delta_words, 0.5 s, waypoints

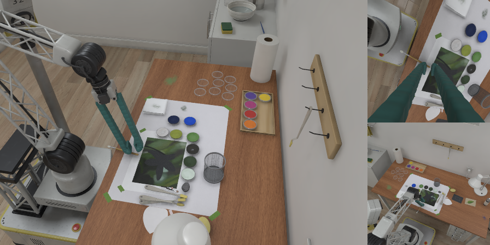R -215 959 802, 24 97 -9, 97 -23 12, 18. Camera 1013, 0 71 70, 100 0 0

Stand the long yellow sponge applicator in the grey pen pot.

R left 65 down 3 away 23 tipnear 8 ccw 33 tipleft 3
